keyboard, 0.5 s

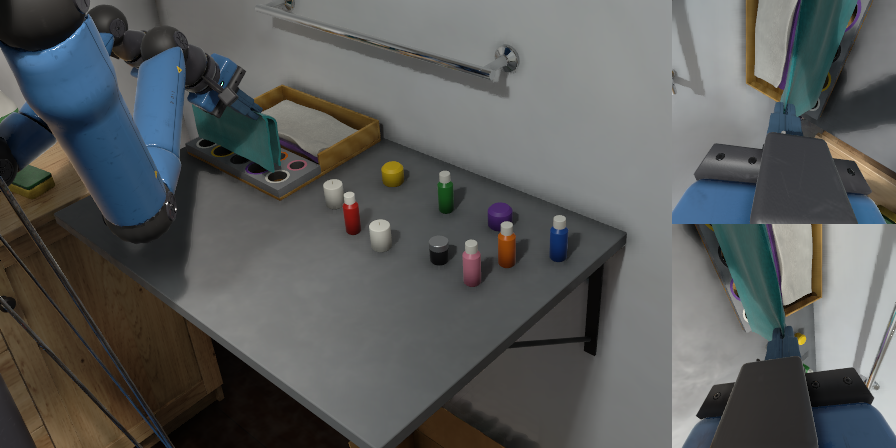R -234 666 1353, 46 77 43, 56 -63 53, 4. L -364 666 1490, 46 77 44, -56 63 -53, 4. Base. Camera 846, -7 57 82, 99 12 0

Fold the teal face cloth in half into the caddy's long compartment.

R> d51 r1 w72 i6 l6 x4 L> d51 r1 w70 i6 l6 x4
